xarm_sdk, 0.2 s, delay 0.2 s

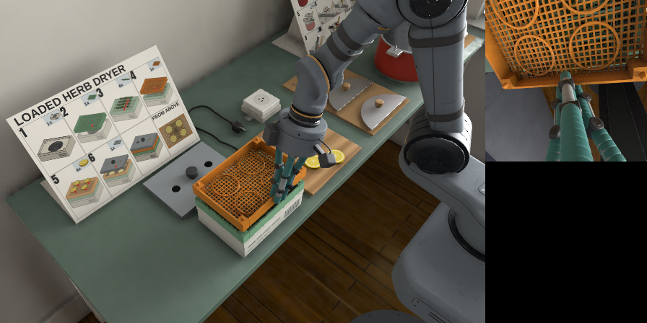R 437 149 148, 0 29 -96, 50 -83 -25, 9. Base. Camera 104 610 888, 46 -48 -74, -72 -69 0
arm.set_servo_cartesian([437.5, 149.1, 148.5, -165.1, -8.6, 29.1])
arm.set_gripper_position(59)
base.move(0.0, 0.0, 0.0)

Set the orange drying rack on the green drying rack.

arm.set_servo_cartesian([437.6, 146.4, 130.3, -165.4, -9.1, 29.1])
arm.set_gripper_position(2)
base.move(-0.1, 0.0, 0.0)
